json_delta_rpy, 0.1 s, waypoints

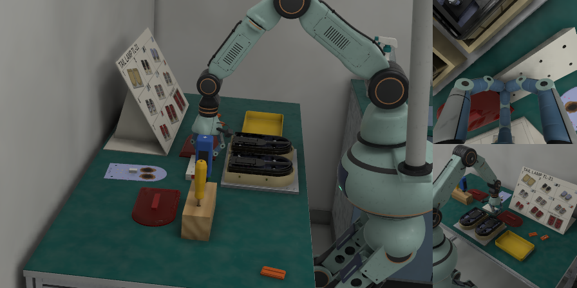R 492 -7 22, 0 0 -100, 92 40 0, 3, tips 0 -10 132, 8 5 132, -8 5 132. Base. Camera 321 1789 871, 7 -91 -40, -99 -10 6

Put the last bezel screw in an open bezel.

{"arm": {"position": {"x": 0.0, "y": 0.0, "z": 14.9}, "grip": 0.00, "thumb": {"thumb_x": 0.0, "thumb_y": 1.5, "thumb_z": -0.3}, "index": {"index_x": -2.6, "index_y": -1.9, "index_z": -2.1}, "middle": {"middle_x": 2.6, "middle_y": -1.9, "middle_z": -2.2}}, "base": {"forward": -0.4, "left": 0.5, "turn_left": 0.0}}
